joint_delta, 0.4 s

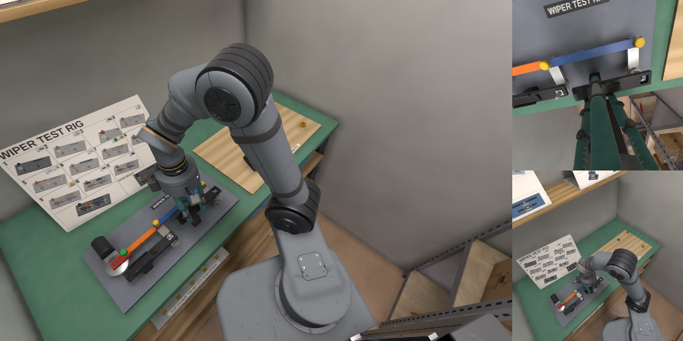R joints 8 -57 17 122 -8 51 -27, 389 210 101, -7 1 -100, 86 -50 -7, 44. Torso joints 746. Camera 11 143 733, 57 -21 -79, -35 -94 0

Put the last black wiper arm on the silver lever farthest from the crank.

R509511530487537497456491
